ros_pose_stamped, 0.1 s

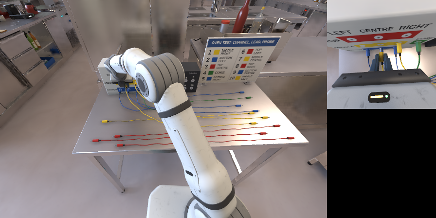R 664 418 108, 51 7 -86, 12 -99 0, 12. Base. Head 3 46. Camera 4 154 591, 70 4 -72, 5 -100 0
pose: {position: {x: 0.6641, y: 0.4180, z: 0.1079}, orientation: {x: -0.963, y: -0.057, z: -0.264, w: 0.018}}
gripper: {position: 0.0124}
base: {forward: 0.0000, left: 0.0000, turn_left: 0.000}
head: {pan: 0.054, tilt: 0.798}

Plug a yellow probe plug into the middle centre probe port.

pose: {position: {x: 0.6692, y: 0.4188, z: 0.1086}, orientation: {x: -0.963, y: -0.058, z: -0.264, w: 0.018}}
gripper: {position: 0.0004}
base: {forward: 0.0001, left: 0.0000, turn_left: 0.000}
